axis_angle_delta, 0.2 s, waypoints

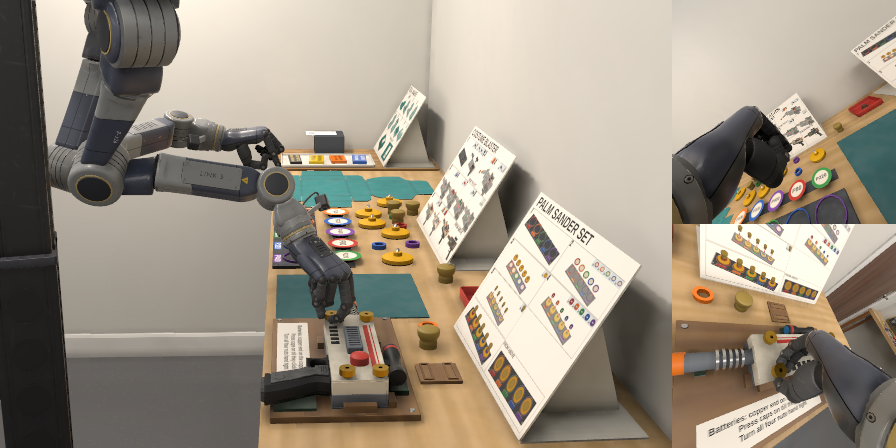R 381 -205 62, -2 0 -100, 58 -81 -1, 14, tips 13 33 123, 23 64 125, 5 59 123, -10 42 56, -22 42 51. L 408 275 220, 63 -16 -76, -74 20 -65, 0, tips 21 -44 80, 17 -48 125, 6 -44 74, -10 -40 66, -22 -39 59. Base. Camera -35 -1525 614, 30 92 -27, 95 -30 1

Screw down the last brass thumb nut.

right position: 0.3 0.4 -0.1; rotation: -0.01 -0.02 -1.00 30.0; gripper: 0.0; thumb: 0.3 0.5 -0.1; index: 0.0 -0.3 -0.1; middle: 0.0 -0.1 0.0; ring: 0.0 0.1 0.0; little: 0.1 -0.1 0.1
left position: 0.1 0.1 0.0; rotation: -0.47 0.80 -0.37 0.1; thumb: 0.0 0.0 0.1; index: 0.0 0.0 0.0; middle: 0.0 0.0 0.0; ring: 0.0 0.0 0.0; little: 0.0 0.0 0.0
base: 0.0 0.0 0.0
